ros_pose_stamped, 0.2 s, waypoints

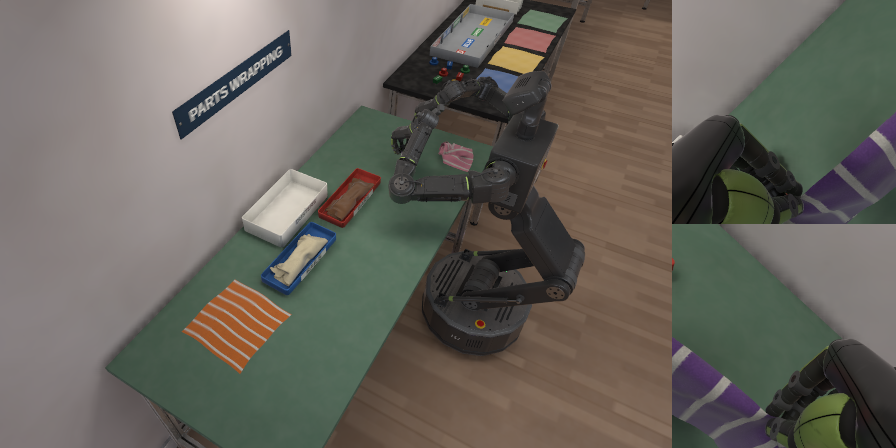R 457 -116 168, 1 0 -100, 99 11 1, 0, tips 15 40 125, 21 52 126, 4 50 125, -13 47 122, -27 49 109. L 459 72 170, 0 0 -100, -99 13 0, 0, tips 15 -38 125, 21 -50 125, 4 -48 125, -13 -46 122, -28 -49 110. Base. Camera -159 1555 1407, 37 -58 -73, -85 -53 -1
right_pose: {position: {x: 0.4571, y: -0.1160, z: 0.1676}, orientation: {x: 0.667, y: 0.745, z: 0.002, w: 0.004}}
right_gripper: {position: 0.0000}
right_thumb: {thumb_x: 0.0151, thumb_y: 0.0398, thumb_z: 0.1247}
right_index: {index_x: 0.0211, index_y: 0.0519, index_z: 0.1258}
right_middle: {middle_x: 0.0045, middle_y: 0.0505, middle_z: 0.1251}
right_ring: {ring_x: -0.0127, ring_y: 0.0474, ring_z: 0.1219}
right_little: {little_x: -0.0271, little_y: 0.0489, little_z: 0.1095}
left_pose: {position: {x: 0.4590, y: 0.0723, z: 0.1700}, orientation: {x: 0.660, y: -0.751, z: 0.002, w: 0.000}}
left_gripper: {position: 0.0000}
left_thumb: {thumb_x: 0.0149, thumb_y: -0.0385, thumb_z: 0.1253}
left_index: {index_x: 0.0207, index_y: -0.0496, index_z: 0.1253}
left_middle: {middle_x: 0.0040, middle_y: -0.0483, middle_z: 0.1253}
left_ring: {ring_x: -0.0127, ring_y: -0.0464, ring_z: 0.1218}
left_little: {little_x: -0.0276, little_y: -0.0487, little_z: 0.1096}
base: {forward: 0.0000, left: 0.0000, turn_left: 0.000}

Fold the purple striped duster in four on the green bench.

right_pose: {position: {x: 0.4528, y: -0.1156, z: 0.1627}, orientation: {x: 0.665, y: 0.747, z: -0.001, w: 0.000}}
right_thumb: {thumb_x: 0.0169, thumb_y: 0.0593, thumb_z: 0.1171}
right_index: {index_x: 0.0200, index_y: 0.0412, index_z: 0.1216}
right_middle: {middle_x: 0.0047, middle_y: 0.0453, middle_z: 0.1224}
right_ring: {ring_x: -0.0127, ring_y: 0.0474, ring_z: 0.1220}
right_little: {little_x: -0.0270, little_y: 0.0489, little_z: 0.1095}
left_pose: {position: {x: 0.4552, y: 0.0722, z: 0.1650}, orientation: {x: 0.661, y: -0.750, z: -0.001, w: 0.001}}
left_thumb: {thumb_x: 0.0173, thumb_y: -0.0595, thumb_z: 0.1173}
left_index: {index_x: 0.0201, index_y: -0.0396, index_z: 0.1210}
left_middle: {middle_x: 0.0045, middle_y: -0.0436, middle_z: 0.1230}
left_ring: {ring_x: -0.0127, ring_y: -0.0471, ring_z: 0.1218}
left_little: {little_x: -0.0277, little_y: -0.0496, little_z: 0.1096}
base: {forward: 0.0000, left: 0.0001, turn_left: 0.000}
